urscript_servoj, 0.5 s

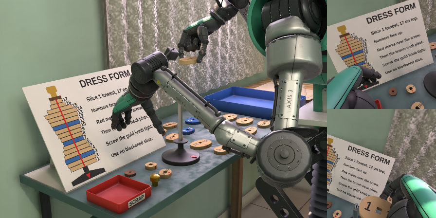R joints 58 22 -50 128 37 -101 80, 412 45 310, 0 39 -92, 100 0 0, 32, tips 15 13 124, 15 75 125, 6 45 63, -10 42 56, -22 42 51. L joints -15 28 31 132 59 -82 11, 372 312 173, 1 -39 -92, -100 -1 0, 96, tips 15 12 123, 21 -106 124, 4 -106 125, -13 -107 122, -28 -104 102. Torso joints 280. Camera -295 1054 496, 60 -75 -27, -78 -62 -2
servoj([1.0186, 0.3791, -0.8724, 2.2314, 0.6380, -1.7632, 1.3974]) # right
rq_move(170) # right
set_thumb([0.015, 0.013, 0.124]) # right
set_index([0.015, 0.075, 0.125]) # right
set_middle([0.006, 0.045, 0.063]) # right
set_ring([-0.010, 0.042, 0.056]) # right
set_little([-0.022, 0.042, 0.051]) # right
servoj([-0.2595, 0.4970, 0.5492, 2.3078, 1.0356, -1.4347, 0.1889]) # left
rq_move(0) # left
set_thumb([0.015, 0.012, 0.123]) # left
set_index([0.021, -0.106, 0.124]) # left
set_middle([0.004, -0.106, 0.125]) # left
set_ring([-0.013, -0.107, 0.122]) # left
set_little([-0.028, -0.104, 0.102]) # left
set_torso([0.280])

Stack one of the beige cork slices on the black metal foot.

servoj([1.0461, 0.2996, -0.9211, 2.1632, 0.6032, -1.7524, 1.4049]) # right
rq_move(210) # right
set_thumb([0.016, 0.026, 0.123]) # right
set_index([0.016, 0.062, 0.123]) # right
set_ring([-0.011, 0.043, 0.056]) # right
servoj([-0.2589, 0.4968, 0.5504, 2.3046, 1.0378, -1.4342, 0.1865]) # left
